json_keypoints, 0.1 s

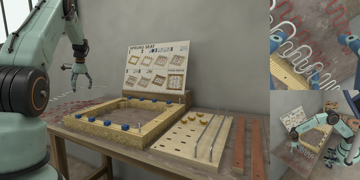R 443 401 132, 1 22 -98, 87 48 11, 107, tips 0 -66 146, 48 28 147, -54 32 146. Base. Camera -200 -458 283, 81 56 -18, 56 -83 -4
{"arm": {"points": [442.5, 375.6, 249.1, 388.1, 370.9, 124.8, 498.4, 432.0, 139.0], "thumb": [0.0, -66.0, 146.3], "index": [47.8, 27.9, 147.0], "middle": [-54.0, 32.4, 146.3]}, "base": [0.0, 0.0, 0.000]}

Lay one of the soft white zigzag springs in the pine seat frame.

{"arm": {"points": [444.2, 321.4, 249.3, 396.2, 319.7, 126.1, 492.6, 373.2, 137.7], "thumb": [0.0, -59.5, 147.3], "index": [46.6, 27.4, 147.1], "middle": [-48.3, 26.4, 146.8]}, "base": [0.2, 0.0, 0.000]}
